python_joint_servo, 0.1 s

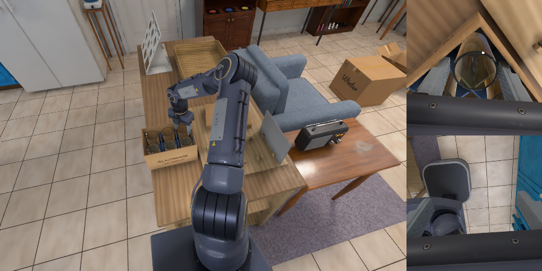R joints -10 4 -2 63 -22 114 -1, 370 -317 594, 0 0 -100, 0 -100 0, 110. L joints 60 45 -53 83 49 53 -78, 44 688 111, 0 0 -100, 72 -70 0, 62. Torso joints 582. Base. Head 76 52. Camera -10 75 829, 15 60 -78, 97 -25 0
right.servo_j([-0.172, 0.073, -0.040, 1.100, -0.377, 1.989, -0.019])
right.gripper.move(0.110)
left.servo_j([1.055, 0.791, -0.920, 1.450, 0.855, 0.919, -1.356])
left.gripper.move(0.062)
torso.move(0.582)
base.move(0.000, 0.000, 0.000)
head.move(1.322, 0.901)

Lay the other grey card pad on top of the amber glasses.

left.servo_j([1.048, 0.779, -0.927, 1.453, 0.845, 0.927, -1.351])
left.gripper.move(0.070)
